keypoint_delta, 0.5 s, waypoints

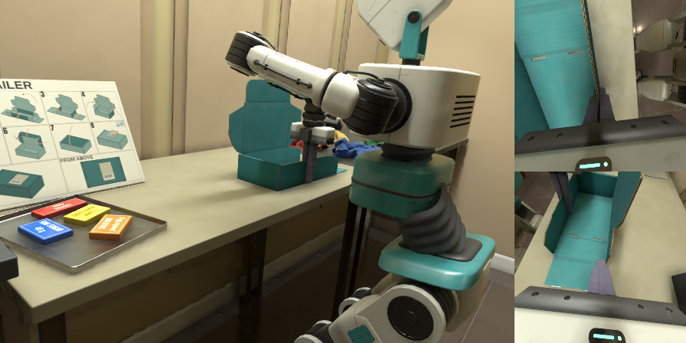R 215 278 1377, -43 76 -49, -75 1 66, 0. L 178 318 1131, 0 100 0, 74 0 -67, 2. Base. Camera 334, 2 26 97, 100 -8 0

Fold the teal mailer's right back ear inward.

R413516493504503500503503500 L488510500498500503504500496 B500500500
